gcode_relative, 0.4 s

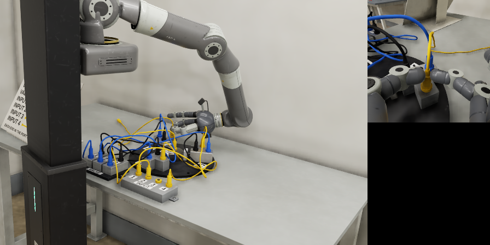R 444 101 89, -76 61 -24, 63 77 -3, 6, tips 0 -17 158, 30 94 176, 0 12 161, -30 94 176. Base. Camera -589 -1224 636, 61 74 -30, 78 -62 6

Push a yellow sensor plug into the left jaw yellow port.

G91 G1 X0.2 Y-0.1 Z-3.5 A0.0 B0.0 C0.0 S0.0
M100 (thumb) 0.0 5.9 -3.9
M100 (middle) 0.0 -7.7 -6.6
